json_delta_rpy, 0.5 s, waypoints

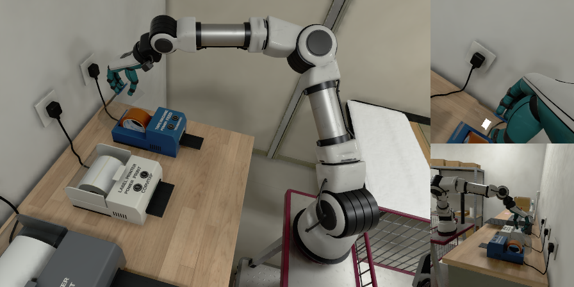R 962 -289 1091, 7 0 -100, 100 -1 7, 24, tips 15 27 124, 21 66 125, 4 66 126, -12 67 122. Camera 606 314 1620, 5 -67 -74, -97 -22 13

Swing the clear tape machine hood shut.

{"arm": {"position": {"x": -84.4, "y": 0.7, "z": -41.8}, "rotation": {"roll": 0.0, "pitch": 12.6, "yaw": -0.1}, "thumb": {"thumb_x": 0.0, "thumb_y": -0.2, "thumb_z": -0.1}, "index": {"index_x": 0.1, "index_y": 0.4, "index_z": -0.2}, "middle": {"middle_x": 0.0, "middle_y": -0.7, "middle_z": -0.2}, "ring": {"ring_x": 0.0, "ring_y": -0.1, "ring_z": 0.0}}}
